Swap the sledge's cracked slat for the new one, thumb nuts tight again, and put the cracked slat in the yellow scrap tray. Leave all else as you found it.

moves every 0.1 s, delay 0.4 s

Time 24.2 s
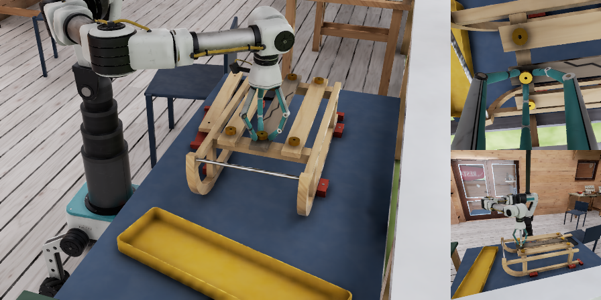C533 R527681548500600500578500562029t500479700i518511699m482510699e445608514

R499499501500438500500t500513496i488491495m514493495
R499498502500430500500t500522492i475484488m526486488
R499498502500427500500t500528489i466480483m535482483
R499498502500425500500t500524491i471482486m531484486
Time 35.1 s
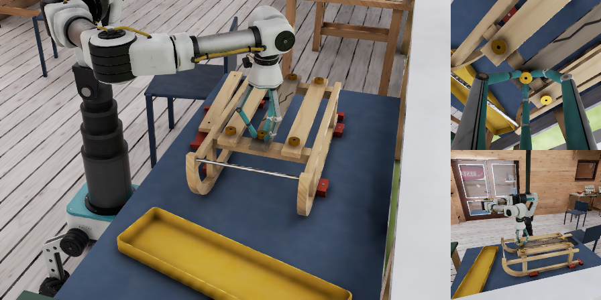C533 R527681548500600500600500507023t500482698i515510698m485509699e445612513

R500498501500513500500t500499500i500500501m501500500
R500498502500524500500i501500500m499500500
R499498502500535500500t500499500i501501500m499501500
R499498502500548500500t500499499i501502499m498501499
R499498501499558500500t500499500m498501500
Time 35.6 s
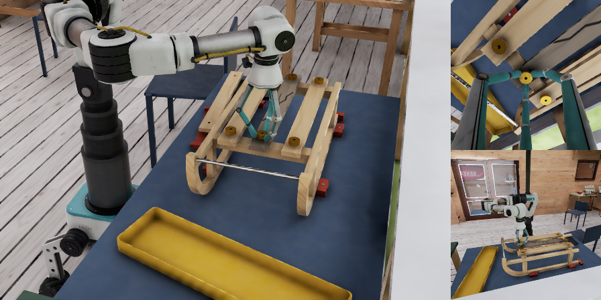C533 R527681548500600500600500502025t500481699i516510699m484509699e445612513

R499499501499565500500t500498500i502502500m498500500e499497500
R499499501499568500500m497501500
R499499501500570500500i502501501
R499498501500570500500t500498501i502500501m498501500
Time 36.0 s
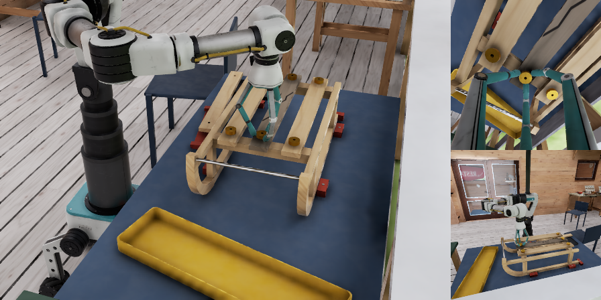C533 R527681548500600501594500465030t500479698i518511699m482511699e445612514

R499499501500570500500i502500501
R499498501500570500500
R499499502500570499500i501500500
R499498502500570499500m500501500e498497499
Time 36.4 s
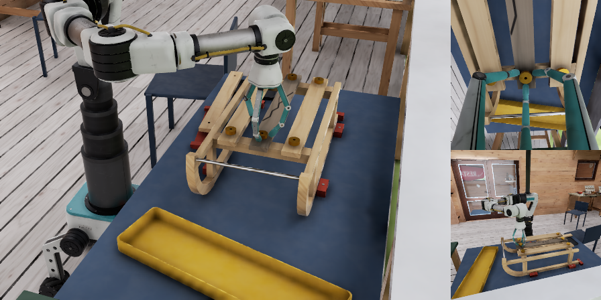C533 R527681548500600500536500407035t500476699i520513699m479512699e445611514

R499499501499569500500
R499498501500569500500
R499499501500569500500
R500498501500570500500
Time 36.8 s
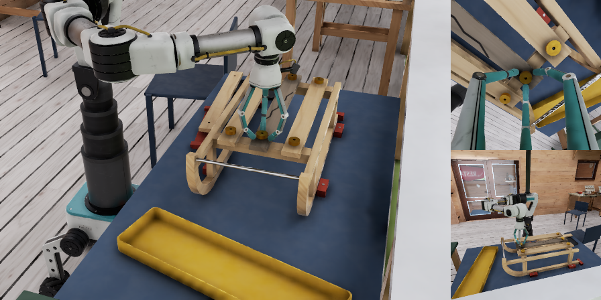C533 R527681548500600500460500408037t500475699i522513700m478512699e445611513

R499498501500570500500
R500498501500570500500e502498501
R499499502499570500500
R499499501499570500500
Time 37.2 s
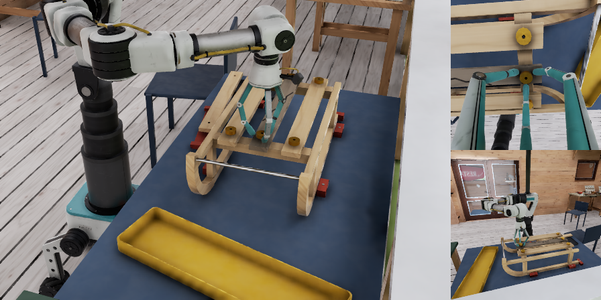C533 R527681548500600500412500452037t500475699i522513700m479513699e445611513

R499499502500570500500
R499499501500570500500
R499499501500570500500e500499500
R499499501500569500500
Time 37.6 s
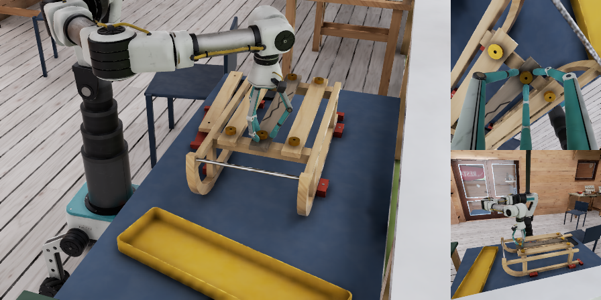C533 R527681548500600500407500537037t500475699i522513700m479513699e445610514

R499498501500569500500
R499498502500569500500
R499498501500570500500e500499500
R500498502500570500500
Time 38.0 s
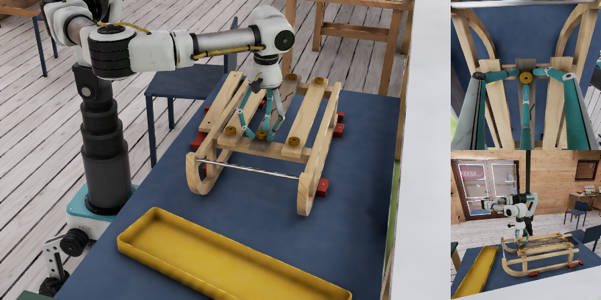C533 R527681548500600500451500587037t500475699i522513700m479513699e445609514

R500498501500571500500
R500499501500568500500
R499499501500550500500
Re499497500
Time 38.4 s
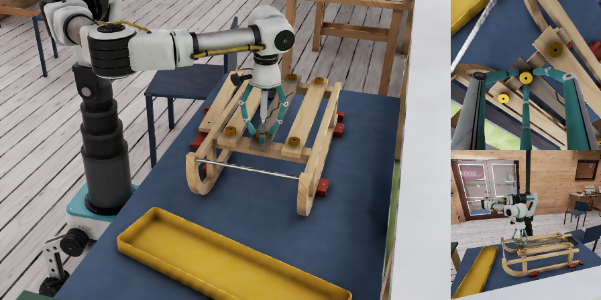C533 R527681548500600500525500597037t500475699i522513700m479513699e445609514

R499499502500511500500
hold
hold
hold
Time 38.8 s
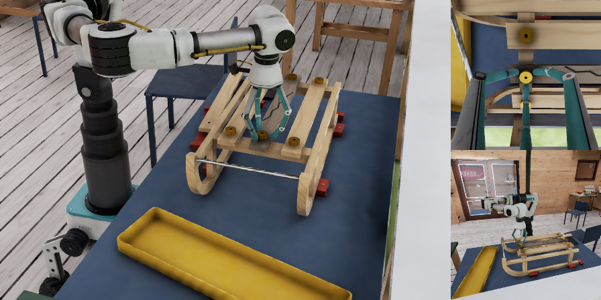C533 R527681548500600500580500560037t500475699i522513700m479513699e445609514

R499498501500497500500t500505500i495497500m504498500
R499498501500493500500
R499498501500487500500t500505500m503498500
R499499501500482500500t500501500i496498500m503497500
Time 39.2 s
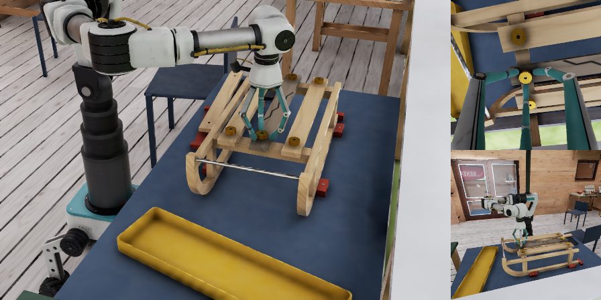C533 R527681548500600500583500555037t500475699i522513700m479513699e445608514

R499499501500473500500m503498500
R499499501500463500500t500503499i497498499m502499499
R499499501500449500500t500509497i492494496m508497497
R499499501500438500500t500513496i487490494m514494495
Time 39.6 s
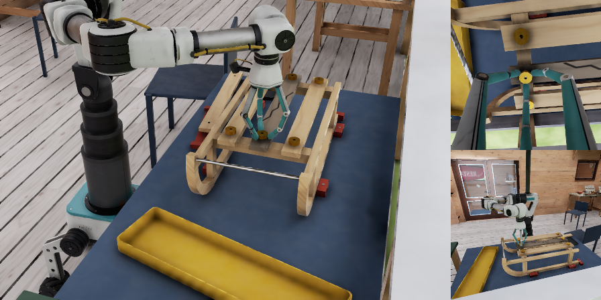C533 R527681548500600500575500567027t500479700i516510700m482510699e445608514

R500498501500430499500t500513496i485489494m515492495
R500498501500427499500i486489494
R500498501500425499500i486488494e501502500
R499498501500425500500
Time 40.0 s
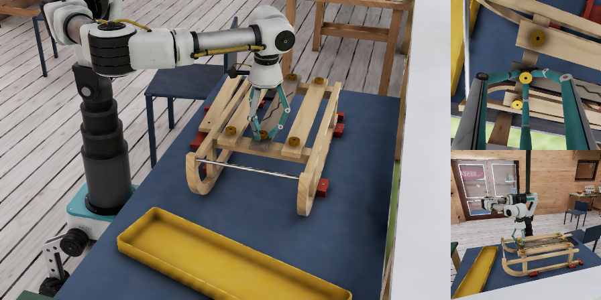C533 R527681548500600500537500593025t500481699i515510699m483510699e445609514

R499498501499425500500
R499498501500425500500
R499498501500425500500e500501500
R499498501500425500500
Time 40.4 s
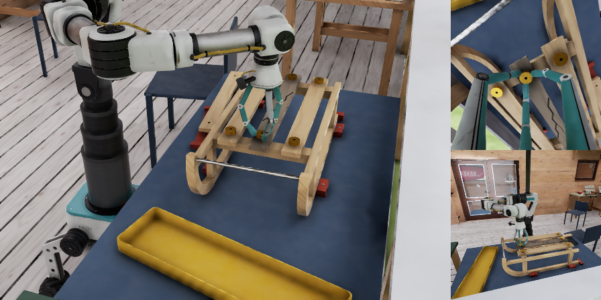C533 R527681548500600500458500591024t500482699i516510699m484509699e445610514

R500498501500424499500
R499498501500424499500
R499498501500425500500
R500497501500425500500
